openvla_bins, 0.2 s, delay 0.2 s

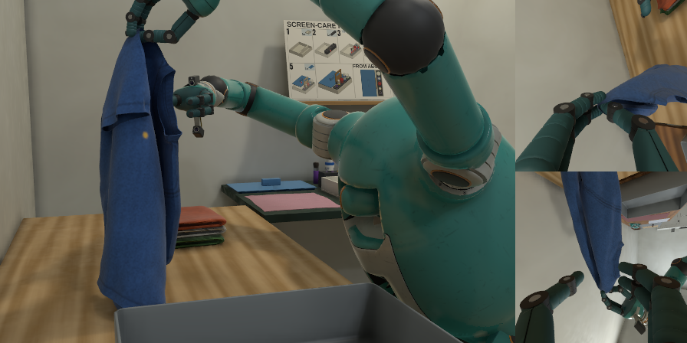R -155 -122 1072, -22 26 -94, 98 3 -22, 49, tips 0 -33 145, 12 32 147, -12 32 147. L -185 -220 895, -80 54 25, 56 83 0, 0, tips 0 6 146, 12 -1 147, -12 -4 148. Base. Camera 357, 0 -99 -14

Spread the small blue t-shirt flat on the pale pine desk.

128 143 131 127 127 128 97 128 128 128 128 128 128 128 128 128 128 128 128 128 128 128 0 128 128 128 128 128 128 128 128 128 128 128 128
